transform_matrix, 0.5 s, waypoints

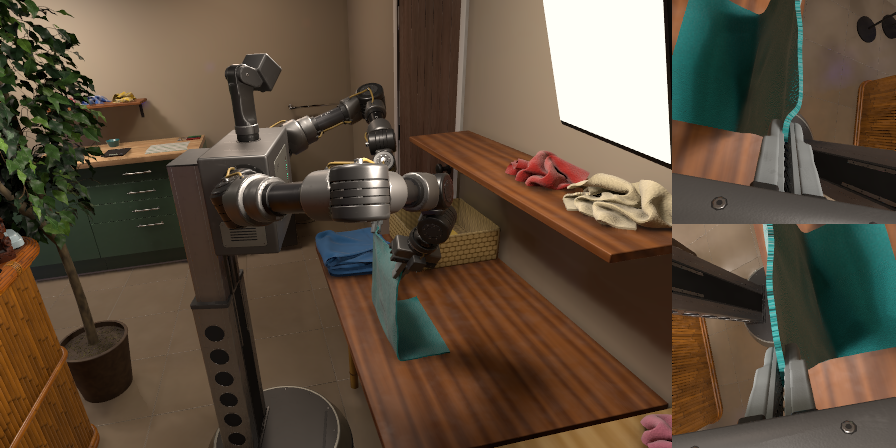R 437 -236 261, -37 41 -84, 93 16 -33, 4. L 395 13 273, -18 -57 -80, -93 -16 33, 3. Base. Camera 343 -1200 822, -5 92 -40, 100 3 -6
right matrix: -0.003 0.930 -0.369 0.437 0.898 0.165 0.408 -0.236 0.440 -0.330 -0.835 0.261; gripper: 0.004
left matrix: 0.317 -0.931 -0.184 0.395 -0.807 -0.163 -0.567 0.013 0.498 0.328 -0.803 0.273; gripper: 0.003
base: 0.000 0.000 0.000

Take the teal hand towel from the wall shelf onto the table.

right matrix: -0.129 0.979 -0.157 0.578 0.896 0.183 0.404 -0.214 0.424 -0.089 -0.901 0.124; gripper: 0.005
left matrix: 0.207 -0.978 0.007 0.530 -0.866 -0.186 -0.464 0.036 0.455 0.090 -0.886 0.134; gripper: 0.001
